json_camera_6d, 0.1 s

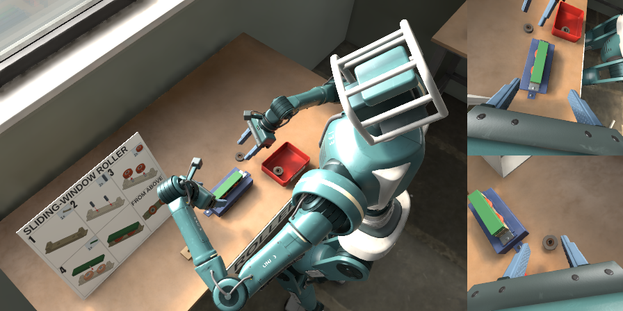R 39 -22 1531, -56 62 55, -33 -78 53, 58. L -69 117 1346, 44 13 89, 74 50 -44, 90. Base. Camera 1311, -1 -56 -83
{"right": {"position": [0.039, -0.022, 1.531], "rotation": [-0.761, -0.115, -0.638, -0.330, -0.778, 0.534], "gripper": 0.058}, "left": {"position": [-0.069, 0.117, 1.346], "rotation": [0.499, -0.858, -0.124, 0.745, 0.497, -0.445], "gripper": 0.090}, "base": [0.000, 0.000, 0.000]}

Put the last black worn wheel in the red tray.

{"right": {"position": [0.032, -0.021, 1.540], "rotation": [-0.774, -0.148, -0.616, -0.281, -0.792, 0.543], "gripper": 0.058}, "left": {"position": [-0.069, 0.117, 1.346], "rotation": [0.499, -0.858, -0.125, 0.745, 0.497, -0.445], "gripper": 0.090}, "base": [0.000, 0.000, 0.000]}
